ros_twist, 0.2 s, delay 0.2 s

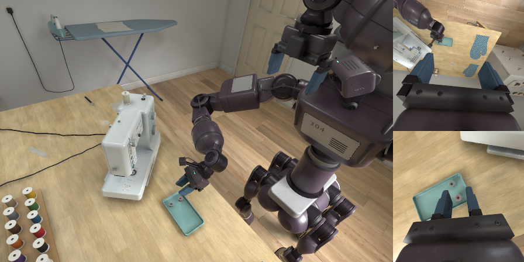R 698 -235 74, 69 -22 -69, -30 -95 -1, 31. L 525 -72 578, 0 0 -100, 0 100 0, 94. Camera 997 145 786, -51 -57 -65, -79 60 9

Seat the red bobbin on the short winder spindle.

right_twist: {linear: {x: 0.039, y: 0.009, z: -0.074}, angular: {x: 0.00, y: 0.00, z: 0.00}}
right_gripper: {position: 0.031}
left_twist: {linear: {x: 0.000, y: -0.001, z: 0.000}, angular: {x: 0.00, y: 0.00, z: 0.00}}
left_gripper: {position: 0.094}
